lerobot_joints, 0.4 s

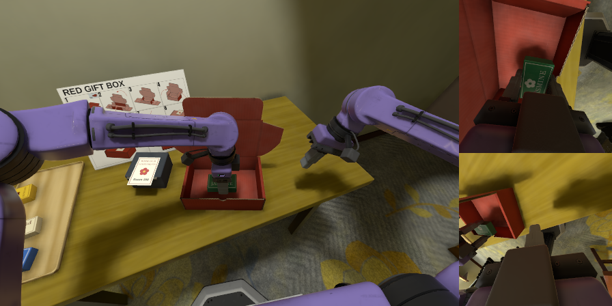R joints 155 80 33 119 -34 -94 71, 423 -292 146, 5 34 -94, -16 -93 -34, 0. L joints 120 9 66 97 -38 -82 0, 428 -44 94, 1 -1 -100, -98 18 -1, 51. Torso joints 634. Base. Camera 128 -13 568, 66 -11 -75, -16 -99 0
{"right_j1.pos": 155.1, "right_j2.pos": 79.5, "right_j3.pos": 33.5, "right_j4.pos": 119.1, "right_j5.pos": -34.4, "right_j6.pos": -94.4, "right_j7.pos": 71.3, "right_grip.pos": 0, "left_j1.pos": 120.2, "left_j2.pos": 8.7, "left_j3.pos": 65.7, "left_j4.pos": 97.1, "left_j5.pos": -37.7, "left_j6.pos": -81.5, "left_j7.pos": -0.2, "left_grip.pos": 55, "t1.pos": 634.1, "forward.pos": 0.0, "left.pos": 0.0, "turn_left.pos": 0.0}

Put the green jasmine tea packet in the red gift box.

{"right_j1.pos": 155.0, "right_j2.pos": 79.6, "right_j3.pos": 33.4, "right_j4.pos": 119.2, "right_j5.pos": -34.6, "right_j6.pos": -94.3, "right_j7.pos": 71.2, "right_grip.pos": 0, "left_j1.pos": 114.0, "left_j2.pos": 7.1, "left_j3.pos": 62.3, "left_j4.pos": 97.1, "left_j5.pos": -46.2, "left_j6.pos": -75.3, "left_j7.pos": 0.0, "left_grip.pos": 52, "t1.pos": 635.0, "forward.pos": 0.0, "left.pos": 0.0, "turn_left.pos": 0.0}
